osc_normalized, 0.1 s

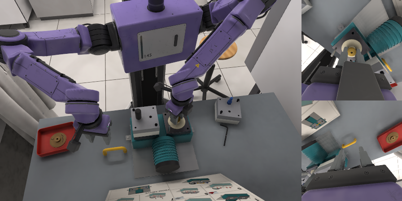R 437 -319 180, 0 0 -100, -44 -90 0, 44. L 408 -30 122, 0 0 -100, 48 -88 0, 26. Base. Camera 770 -243 807, -56 17 -81, 30 95 -1

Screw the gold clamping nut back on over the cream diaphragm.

[0.000, 0.000, 0.000, 0.000, 0.000, 0.000, 0.06, 0.000, 0.000, 0.000, 0.000, -0.001, -0.355, 1.00, 0.000, 0.000, 0.000]
